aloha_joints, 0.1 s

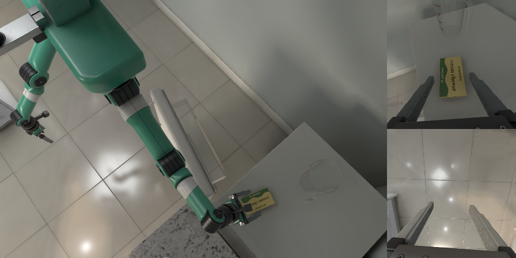R joints -7 42 13 0 -55 7, 398 -152 619, 0 0 -100, 0 100 0, 80. L joints 89 51 53 136 91 70, -160 738 923, -69 19 -70, 26 97 0, 80. Torso joints 231. Base. Camera 71 681 2056, -19 -26 -95, -80 60 0
[1.554, 0.897, 0.933, 2.371, 1.581, 1.219, 1.00, -0.119, 0.735, 0.225, 0.000, -0.960, 0.119, 1.00, 0.231, 0.000, 0.000, 0.000]

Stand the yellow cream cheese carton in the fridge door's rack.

[1.579, 0.897, 0.803, 2.372, 1.469, 1.293, 1.00, -0.119, 0.735, 0.225, 0.000, -0.960, 0.119, 1.00, 0.231, 0.000, 0.000, 0.000]
